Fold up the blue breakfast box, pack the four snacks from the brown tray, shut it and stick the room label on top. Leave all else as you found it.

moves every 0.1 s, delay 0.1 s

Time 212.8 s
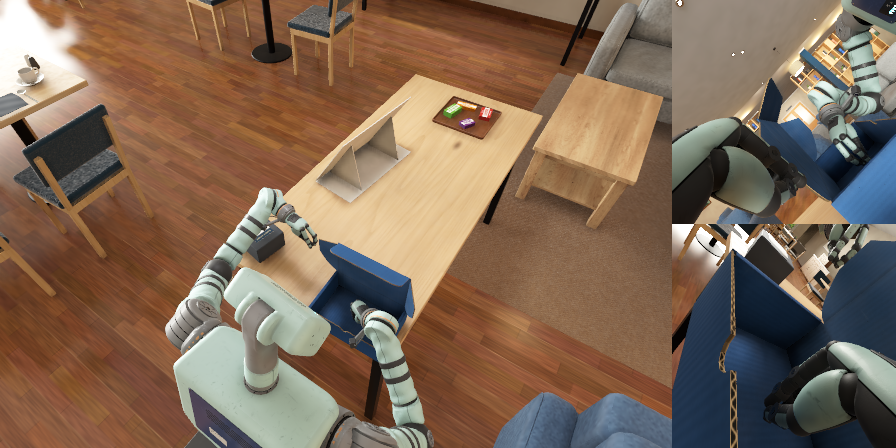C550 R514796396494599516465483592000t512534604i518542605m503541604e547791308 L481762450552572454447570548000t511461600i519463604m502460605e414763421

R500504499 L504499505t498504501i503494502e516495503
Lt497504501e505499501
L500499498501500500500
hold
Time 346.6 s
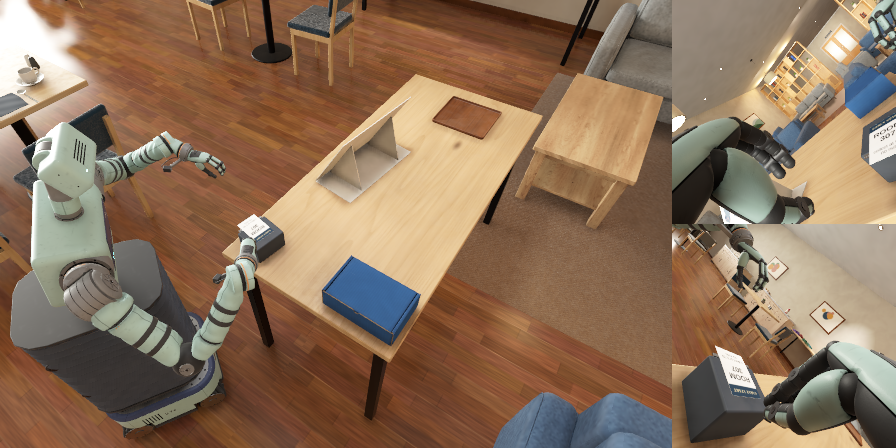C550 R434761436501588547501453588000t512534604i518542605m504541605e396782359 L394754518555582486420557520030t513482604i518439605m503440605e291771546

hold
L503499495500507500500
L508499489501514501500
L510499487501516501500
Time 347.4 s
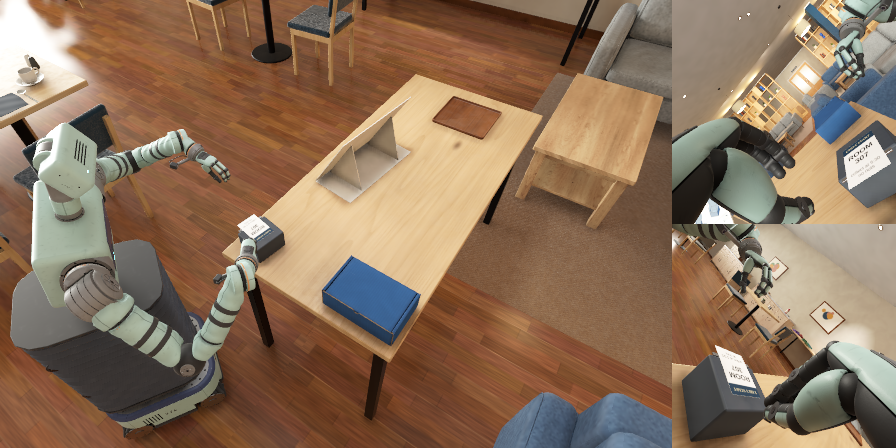C550 R434761436501588547501453588000t512534605i518541605m504541605e396782359 L400755510546583469431555547030t513482604i518439605m503440605e303766549

Rt500504498 L510499487500516501500
L510499488500516501500
Rt501504498 L509499488501516500500
L510498487501516500500
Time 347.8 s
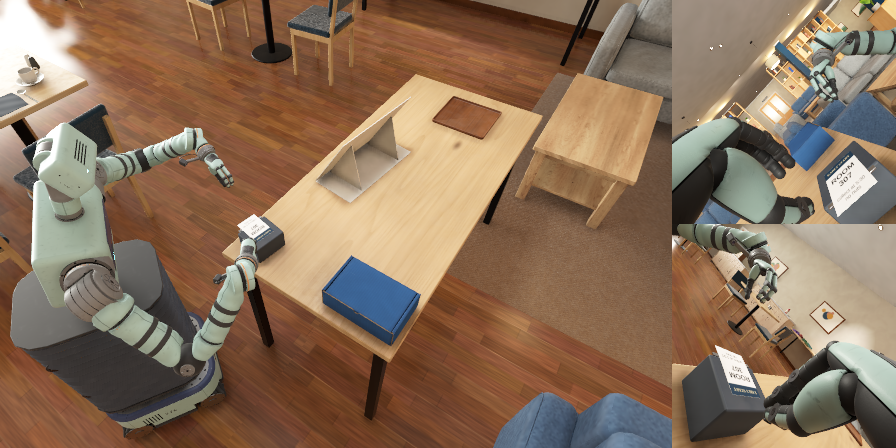C550 R434761436501588547501453588000t512533604i518540605m504541605e396782359 L404755505537584460443554562030t513482604i518439605m503440605e314764549

Rt501504499 L510498487501516501500
L510499487501516501500
L509499488500515500500
L505498492500509500500
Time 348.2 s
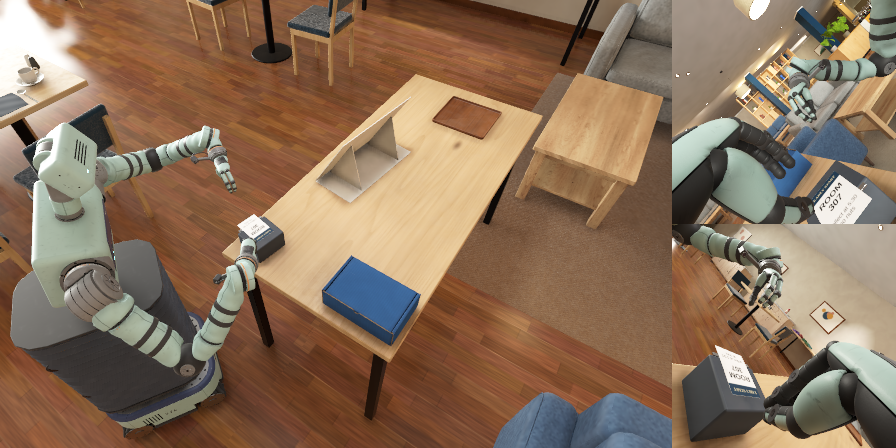C550 R434761436501588547501453588000t512533604i518540605m504541605e396782359 L408755499525585453460553575030t513482604i518439605m503440605e327761546

Ri501501500
hold
Rt500504498
Ri500501500 L499499500
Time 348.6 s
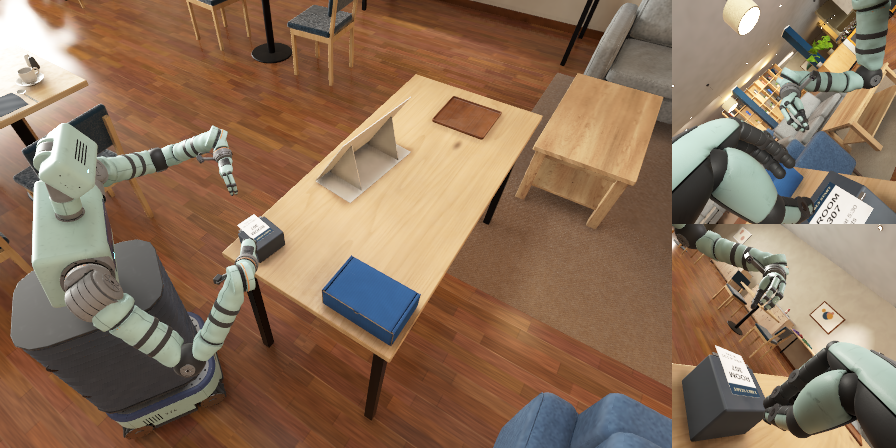C550 R434761436501588547501453588000t512533604i518540605m504541605e396782359 L409755497523585452464553577030t513482604i518439605m503440605e328761546

hold
L500499500
Rt501503499 L500499501
L499499501
hold
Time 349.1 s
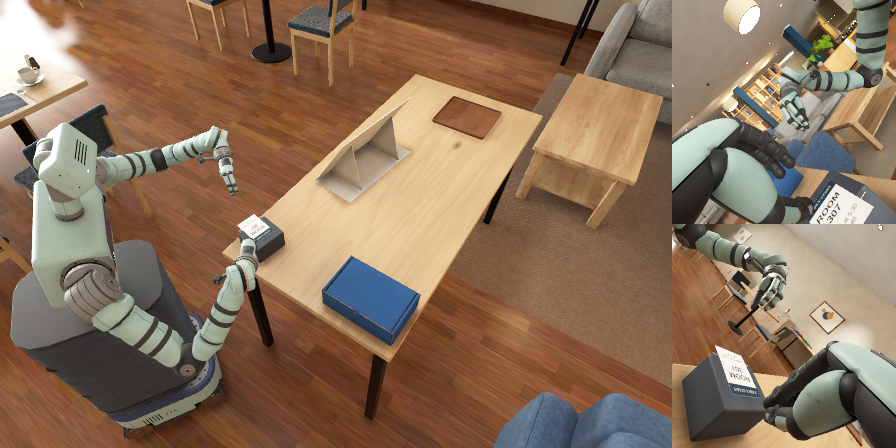C550 R434761436501588547501453588000t512533604i518540605m504541605e396782359 L409755498523585452464553576030t513482604i518439605m503440605e328761546

hold
hold
L499512499493500497500
L500525499487500493500
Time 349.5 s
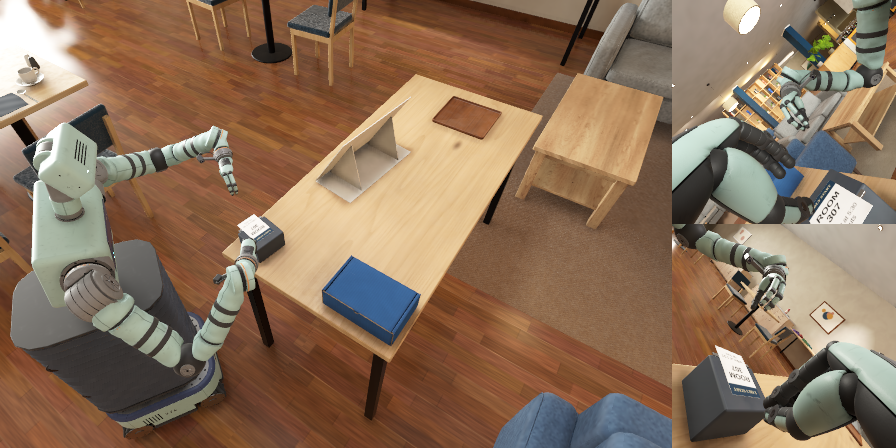C550 R434761436501588547501453588000t512533604i518540605m504541605e396782359 L409759498526580446466560572030t513482604i518439605m503440605e327764544

L500530500485500492500
L500530500484500492500
L500530499484500492500
L500529498485499493500
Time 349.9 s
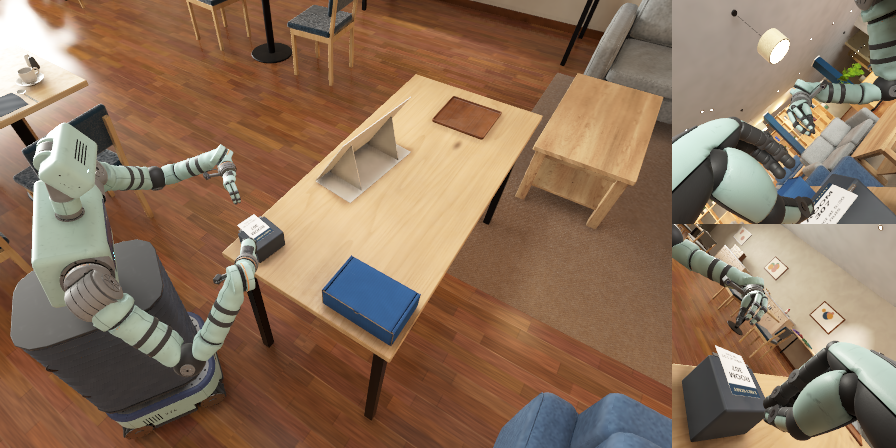C550 R434761436501588547501453588000t512533604i518540605m504541605e396782359 L410771497533563430473577557030t513482604i518439605m503440605e322779533

L502527496488500494500
L505524494490500495500
L507518492493500497500
L508513490496500498500
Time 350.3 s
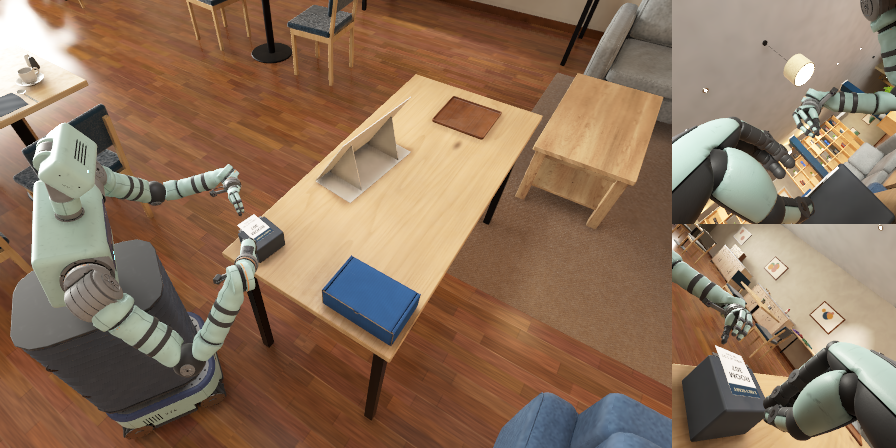C550 R434761436501588547501453588000t512533604i518540605m504541605e396782359 L413781495538549421479587544030t513482604i518439605m503440605e324786524

L509506490
L510500490
L510498490
L509499490
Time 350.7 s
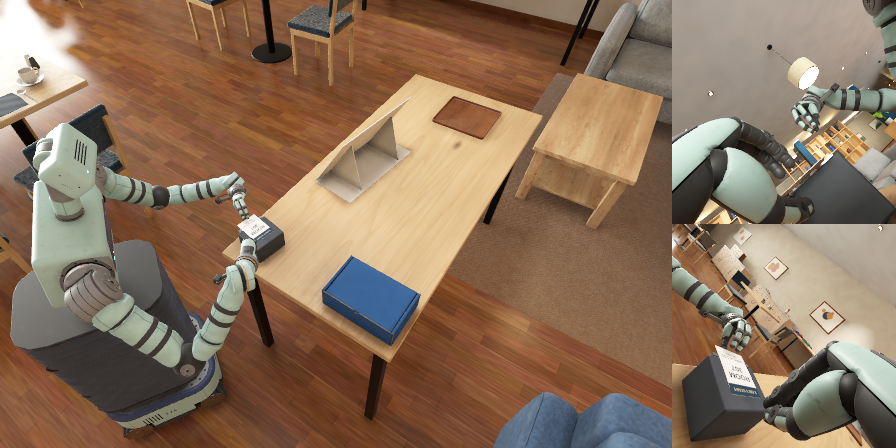C550 R434761436501588547501453588000t512533604i518540605m504541605e396782359 L418783489538547420480588542030t513482604i518439605m503440605e328786520

L505498494
Rt500503499
hold
Lt500497500i500502500m500503500
Lt500495500i500504500m500505500
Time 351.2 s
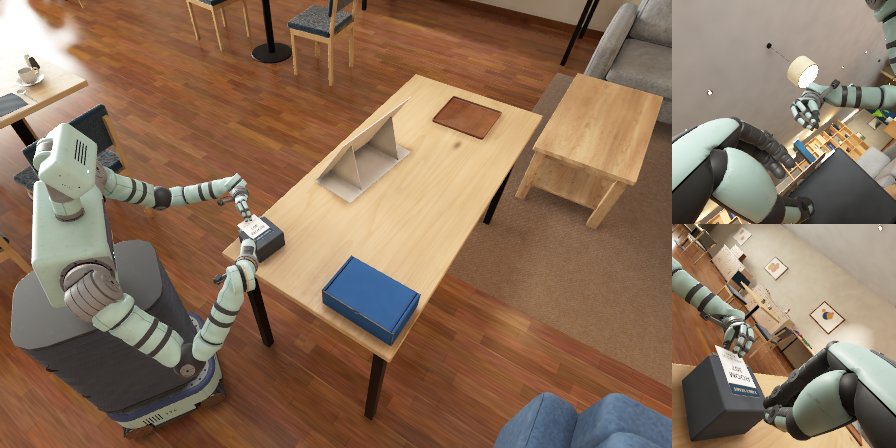C550 R434761436501588547501453588000t512533604i518540605m504541605e396782359 L419783489538547420480588543029t513481604i518440605m503440605e329786519

Lt500495500i500504500m500505500
Lt500496500i500504500m500505500
Lt500496500i500504500m500505500
Li500504500m500505500
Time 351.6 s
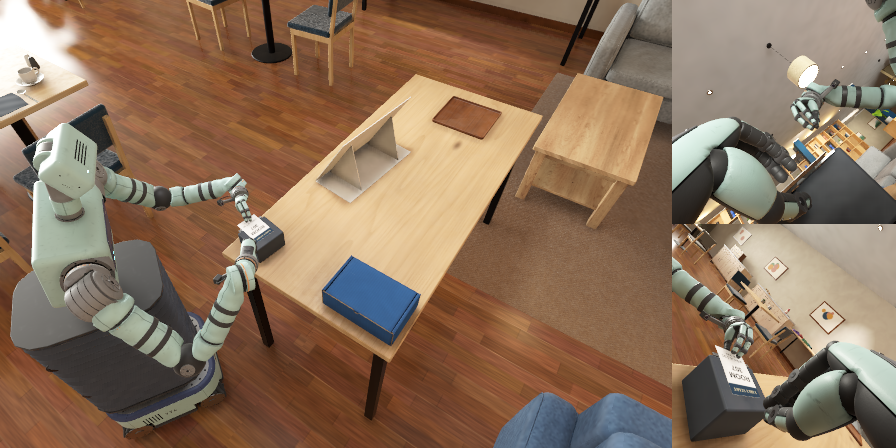C550 R434761436501588547501453588000t512533604i518540605m504541605e396782359 L419783489538547420480588543018t513476604i518445605m503447605e329786519

Lt500496500i500505500m500505500
Lt500496500i500505500m500505500
Rt501504499 Lt500496500i500505500m500505500
Lt500496500i500505500m500505500
